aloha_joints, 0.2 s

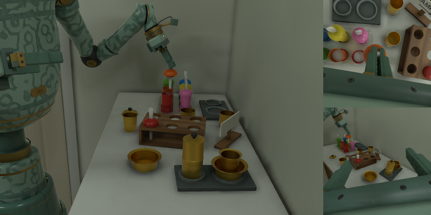R joints -9 31 19 135 -96 74 -88, 352 -190 1169, 43 90 -7, 86 -38 35, 110. L joints -1 32 26 129 79 -127 -123, 383 448 1037, 50 12 -86, 23 -97 0, 3. Torso joints 420. Base. Camera 825 -706 1326, -36 86 -35, 92 39 2
[-0.018, 0.553, 0.461, 2.260, 1.377, -2.214, -2.139, 0.03, -0.151, 0.539, 0.329, 2.361, -1.677, 1.287, -1.543, 1.00, 0.420, 0.000, 0.000, 0.000]

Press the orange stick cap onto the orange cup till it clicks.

[-0.075, 0.548, 0.604, 2.223, 1.342, -2.204, -2.116, 0.00, -0.151, 0.539, 0.329, 2.362, -1.678, 1.287, -1.541, 1.00, 0.420, 0.000, 0.000, 0.000]
